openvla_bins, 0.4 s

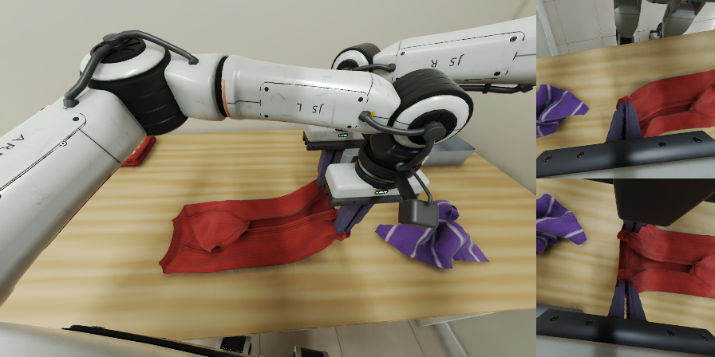R 142 11 469, 1 72 69, -100 6 -5, 5. L 155 100 380, 1 66 75, -100 6 -4, 3. Base. Head 9 46. Camera 449, 0 -70 -72

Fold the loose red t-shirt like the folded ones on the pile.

106 111 108 128 130 126 9 106 111 108 127 130 126 0 128 128 128 128 128
